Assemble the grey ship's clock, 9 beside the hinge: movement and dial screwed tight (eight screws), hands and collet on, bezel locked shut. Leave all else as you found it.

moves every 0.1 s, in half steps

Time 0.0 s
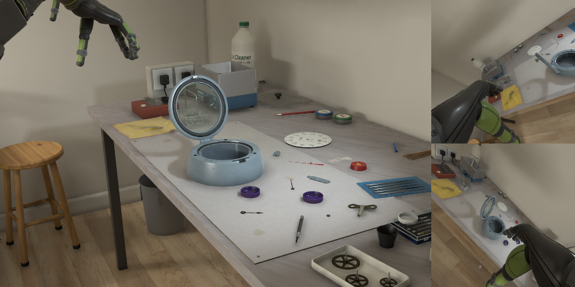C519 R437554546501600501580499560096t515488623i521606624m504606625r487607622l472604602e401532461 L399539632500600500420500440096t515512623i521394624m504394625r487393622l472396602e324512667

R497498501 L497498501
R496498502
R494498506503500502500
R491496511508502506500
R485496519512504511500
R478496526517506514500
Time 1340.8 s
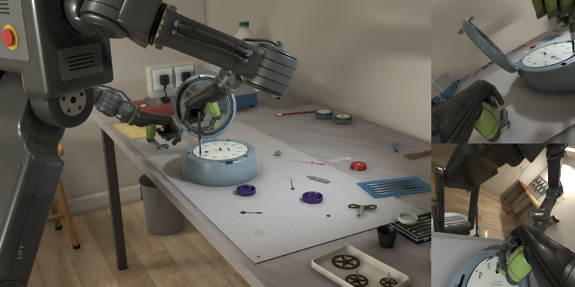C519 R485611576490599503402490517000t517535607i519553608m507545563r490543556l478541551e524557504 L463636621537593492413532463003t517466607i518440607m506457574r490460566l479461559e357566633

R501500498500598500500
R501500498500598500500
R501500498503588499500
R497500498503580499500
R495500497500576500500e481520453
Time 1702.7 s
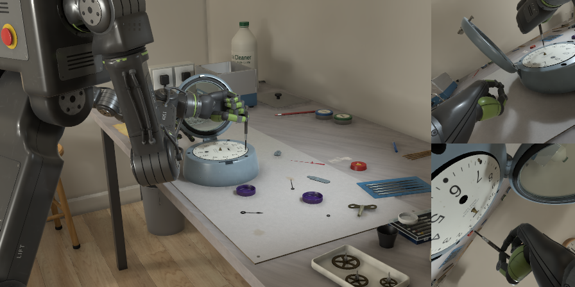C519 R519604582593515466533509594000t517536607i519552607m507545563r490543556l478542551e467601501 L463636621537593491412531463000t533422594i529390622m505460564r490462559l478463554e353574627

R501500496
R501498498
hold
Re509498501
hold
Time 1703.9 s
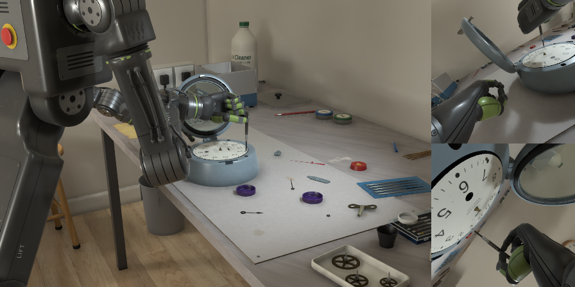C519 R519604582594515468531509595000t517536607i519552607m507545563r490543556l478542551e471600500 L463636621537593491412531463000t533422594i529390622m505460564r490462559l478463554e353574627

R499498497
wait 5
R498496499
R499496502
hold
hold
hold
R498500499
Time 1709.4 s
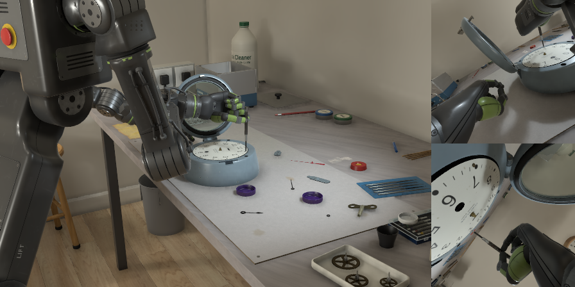C519 R519605583590515458541508591000t517536606i519552608m507545563r490543556l478542551e471600506 L463636621537593491412531463000t533422594i529390622m505460564r490462559l478463554e353574627

hold
hold
hold
hold
hold
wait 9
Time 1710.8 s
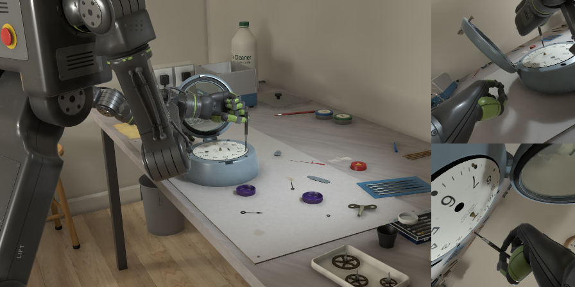C519 R519605582590515458541508591000t517536606i519552608m507545563r490543556l478542551e471600506 L463636621537593491412531463000t533422594i529390622m505460564r490462559l478463554e353574627

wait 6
Rt503513493i504485487
hold
hold
R499502497499506502500
R499502497499512502500
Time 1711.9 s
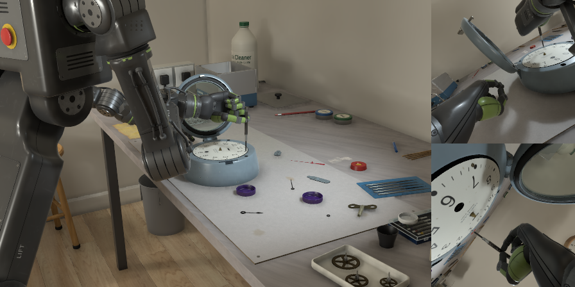C519 R519605582589515457543509590000t517536606i519552608m507545563r490543556l478542551e471600507 L463636621537593491412531463000t533422594i529390622m505460564r490462559l478463554e353574627

R499502497500512500500
R499502497500512500500
R501502496500514500500
R499502497500512500500
R499502497500508500500
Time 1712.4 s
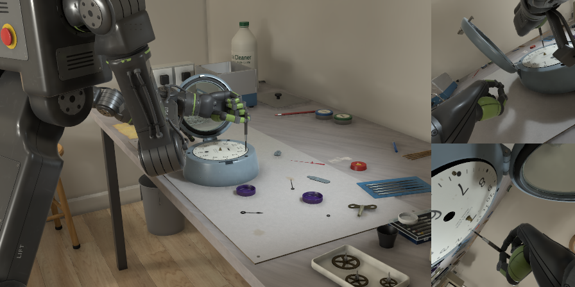C519 R519605582583515447553508585000t517536606i519552608m507545563r490543556l478542551e468600512 L463636621537593491412531463000t533422594i529390622m505460564r490462559l478463554e353574627

hold
hold
hold
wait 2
R501504498500508500500
R502504497500514500500
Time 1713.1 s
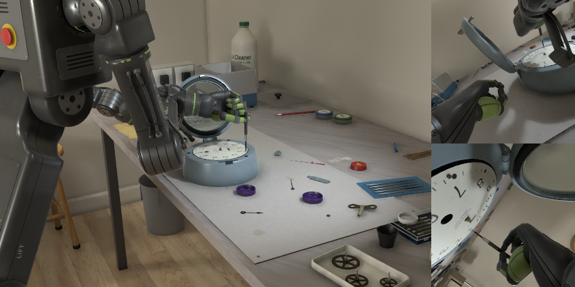C519 R519605582581515444556508583000t517536606i519552608m507545563r490543556l478542551e468600514 L463636621537593491412531463000t533422594i529390622m505460564r490462559l478463554e353574627

R501504498499518502500
R501504498497518501500
R501504496498518499500
R501504496500518500500
R501504496500518500500e503490531
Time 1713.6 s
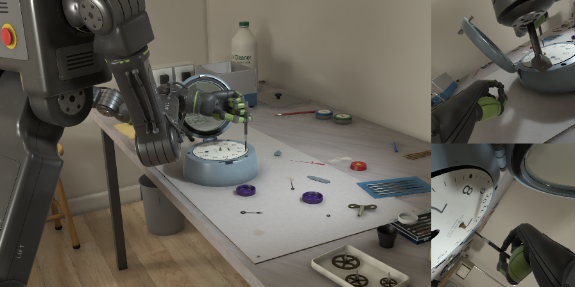C519 R518605581571515431568508573000t517536606i519552608m507545563r490543556l478542551e466598522 L463636621537593491412531463000t533422594i529390622m505460564r490462559l478463554e353574627

R501504496500518500500
hold
R499504497499504502500
hold
hold
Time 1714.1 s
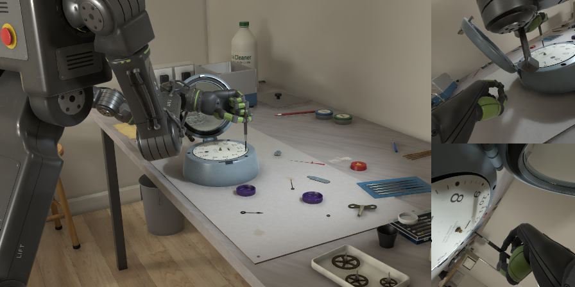C519 R518605581565515426574509567000t517536606i519552608m507545563r490543556l478542551e466597526 L463636621537593491412531463000t533422594i529390622m505460564r490462559l478463554e353574627

hold
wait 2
R501500496500498500500
R499498494500496500500
R500496493
R502492494500498500500
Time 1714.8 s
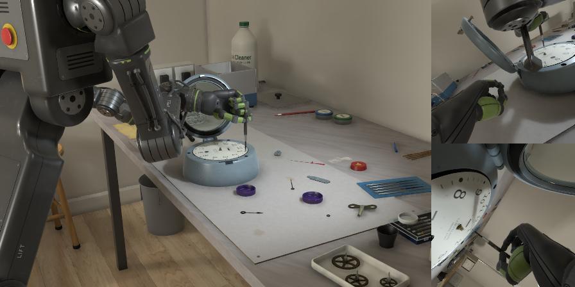C519 R518604581567515427573509568000t518536606i519552608m507545563r490543556l478542551e466597525 L463636621537593491412531463000t533422594i529390622m505460564r490462559l478463554e353574627

R501488496500492500500e513502487
R499486497500486500500
R498490499500488500500
hold
hold
hold
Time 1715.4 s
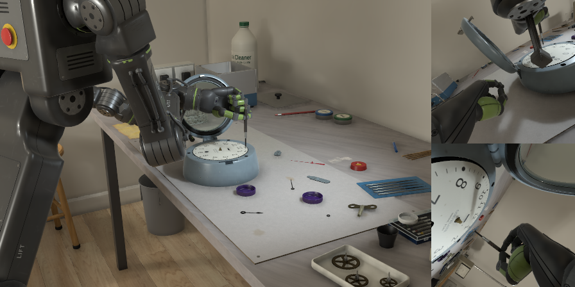C519 R518603581572515432567509574000t518536606i519552608m507545563r490543556l478542551e468598521 L463636621537593491412531463000t533422594i529390622m505460564r490462559l478463554e353574627

R501498498500480500500
R501498496500458500500
R500500493502450501500
R501500496502450501500
R499500497500450500500
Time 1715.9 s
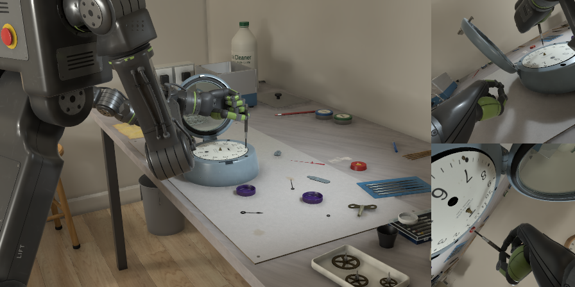C519 R519603582591515461538509592000t518536606i519552608m507545563r490543556l478542551e474599505 L463635621537593491412531463000t533422594i529390622m505460564r490462559l478463554e353574627

R499500497500450500500t502513495
R499500497500450500500
R499500497502450501500
R499500497502450501500e569454426
R501500496500450500500
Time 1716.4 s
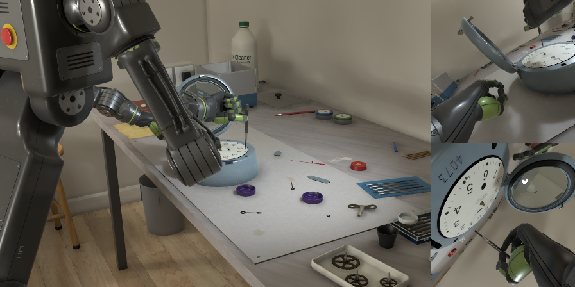C519 R519603584599516507492509599000t518536606i519552608m507545563r490543556l478542551e489592483 L463636621537593491412531463000t533422594i529390622m505460564r490462559l478463554e353574627

R502498497500450500500
R501498498502450501500
R499498497502450501500
R499500497500450500500
R499498497500450500500
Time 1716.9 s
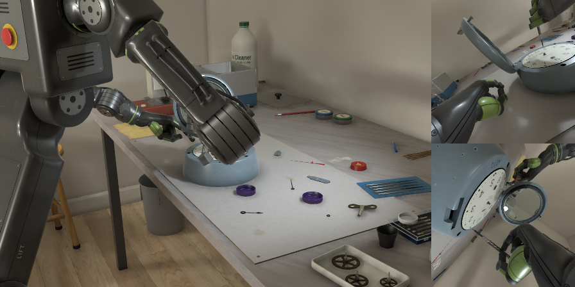C519 R519603585585516551448509585000t518536606i519552608m507545563r490543556l478542551e504575468 L463636621537593491412531463000t533422594i529390622m505460564r490462559l478463554e353574627

R498496499502450501500
R497498501502452501500
R497502501500454500500
R498504496498454499500e442552497
R499502494500452500500
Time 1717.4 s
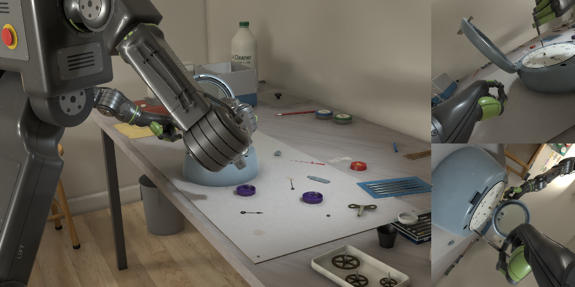C519 R518604586554516582416509554000t518536606i519552608m507545563r490543556l478542551e497577462 L463636621537593491412531463000t533422594i529390622m505460564r490462559l478463554e353574627

R498496499502450501500
R499496502502448501500
R498496499500448500500
R498498499500450500500
R497498498500450500500
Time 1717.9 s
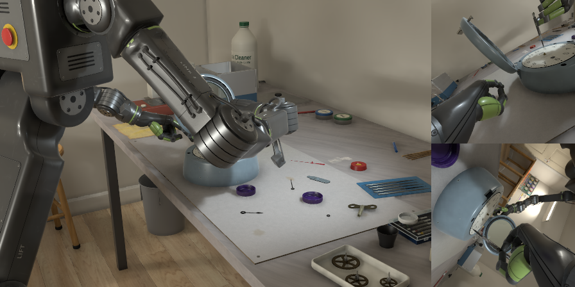C519 R517604586511516598401508510000t518536606i519552608m507545563r490543556l478542551e503578472 L464636621537593491412531463000t533422594i529390622m505460564r490462559l478463554e353574627

R496498499500448500500
R498498499500448500500
R498498499500450500500
R498498499500450500500
R498498499500448500500
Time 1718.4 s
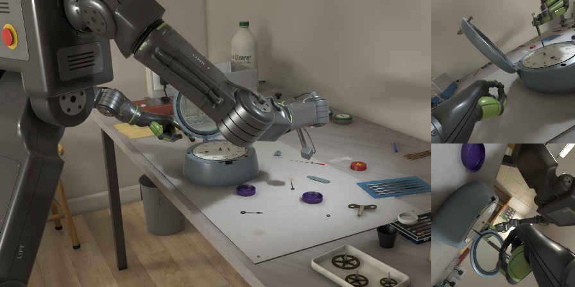C519 R515604586465515592407508463000t518536606i519552608m507545563r490543556l478542551e512576493 L464636621537593491412531463000t533422594i529390622m505460564r490462559l478463554e353574627

R498498499498448499500
R497498501498450499500
R496496499498464499500
hold
hold
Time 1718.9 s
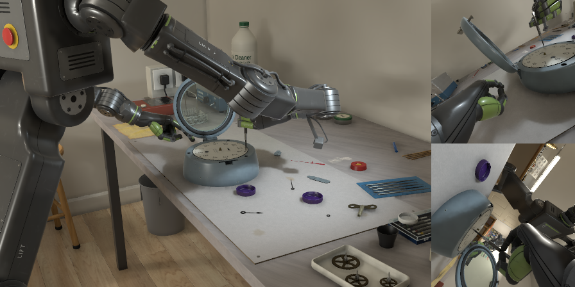C519 R514604585435515574426508434000t518536606i519552608m507545563r490543556l478542551e515570515 L463636621537593491412531463000t533422594i529390622m505460564r490462559l478463554e353574627

R498498496
hold
hold
hold
R497498501
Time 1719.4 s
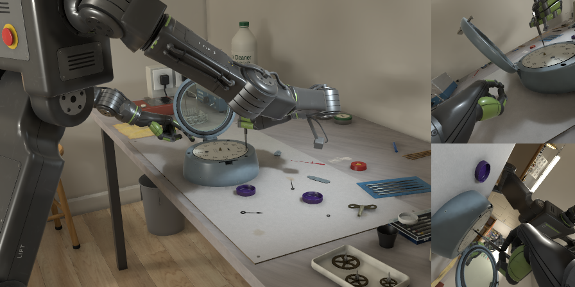C519 R514604585435516575426508434000t518536606i519552608m507545563r490543556l478542551e515570515 L463636621537593491412531463000t533422594i529390622m505460564r490462559l478463554e353574627

hold
hold
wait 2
R496496499
hold
hold
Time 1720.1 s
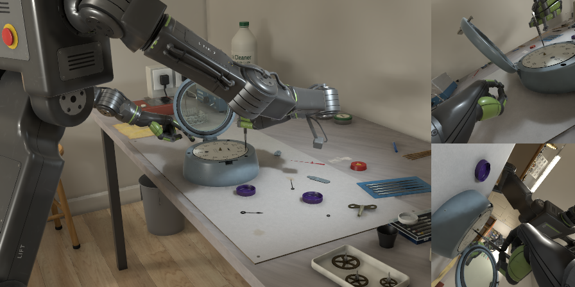C519 R514604585435516575426508434000t518536606i519552608m507545563r490543556l478542551e515570515 L463636621537593491412531463000t533422594i529390622m505460564r490462559l478463554e353574627

R494496501500494500500e509482516
R493496503502490501500e517468526
R493496503502488501500e517458536
R500498500500490500500e515456539
R504496498499494497500e510468528
